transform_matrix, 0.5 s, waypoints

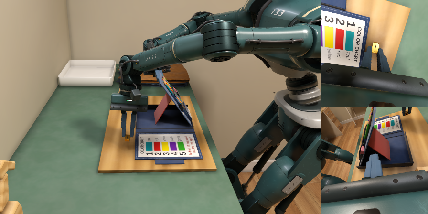R 455 -123 119, -19 87 -44, 98 17 -10, 0. L 579 166 60, 6 25 -97, 100 -2 6, 14. Base. Camera 546 1025 545, -7 -91 -42, -100 6 3
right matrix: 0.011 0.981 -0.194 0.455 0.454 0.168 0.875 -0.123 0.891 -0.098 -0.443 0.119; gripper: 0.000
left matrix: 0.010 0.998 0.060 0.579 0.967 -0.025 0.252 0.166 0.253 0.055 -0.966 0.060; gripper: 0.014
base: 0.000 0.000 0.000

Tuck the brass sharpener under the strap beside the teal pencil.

right matrix: 0.011 0.981 -0.194 0.455 0.454 0.168 0.875 -0.123 0.891 -0.098 -0.444 0.119
left matrix: -0.403 0.868 0.289 0.511 0.913 0.359 0.193 0.150 0.064 0.342 -0.938 0.110; gripper: 0.008
